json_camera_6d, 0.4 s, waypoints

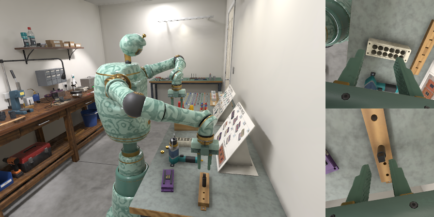R 179 250 828, 3 96 29, 97 4 -22, 30. L 97 -9 1281, 5 96 29, 97 2 -23, 48. Base. Camera 613, -4 -95 -29
{"right": {"position": [0.179, 0.250, 0.828], "rotation": [0.223, -0.289, 0.931, 0.974, 0.038, -0.221], "gripper": 0.030}, "left": {"position": [0.097, -0.009, 1.281], "rotation": [0.227, -0.290, 0.930, 0.973, 0.021, -0.231], "gripper": 0.048}, "base": [0.000, 0.000, 0.000]}

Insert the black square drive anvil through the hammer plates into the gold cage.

{"right": {"position": [0.184, 0.257, 0.830], "rotation": [0.224, -0.290, 0.930, 0.974, 0.030, -0.225], "gripper": 0.030}, "left": {"position": [0.111, -0.065, 1.371], "rotation": [0.226, -0.290, 0.930, 0.973, 0.022, -0.230], "gripper": 0.048}, "base": [0.000, 0.000, 0.000]}
